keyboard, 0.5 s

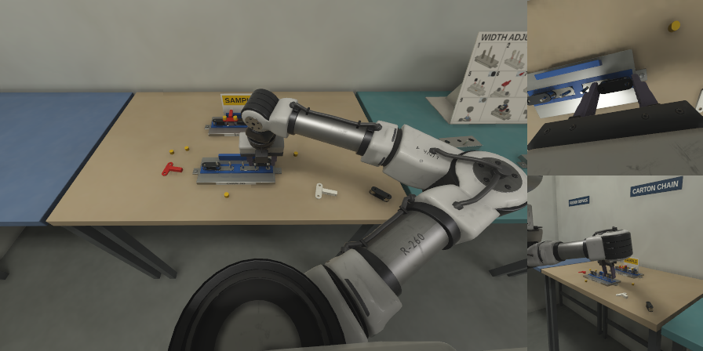R -5 462 422, 0 96 27, 100 0 1, 56. Camera 509, 0 78 62, 100 0 0

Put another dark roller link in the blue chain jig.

> f11 s1 x10
